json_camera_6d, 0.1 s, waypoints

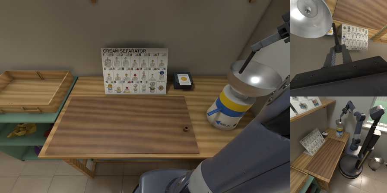R 361 -162 423, -34 20 92, -82 42 -39, 20. Base. Head 0 48. Camera 680, 0 -67 -74
{"arm": {"position": [0.361, -0.162, 0.423], "rotation": [0.466, 0.885, -0.022, -0.819, 0.421, -0.390], "gripper": 0.020}, "base": [0.000, 0.000, 0.000], "head": [0.003, 0.837]}

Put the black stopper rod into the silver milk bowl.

{"arm": {"position": [0.411, -0.170, 0.444], "rotation": [0.496, 0.869, -0.005, -0.792, 0.449, -0.413], "gripper": 0.012}, "base": [0.000, 0.000, 0.000], "head": [0.004, 0.837]}
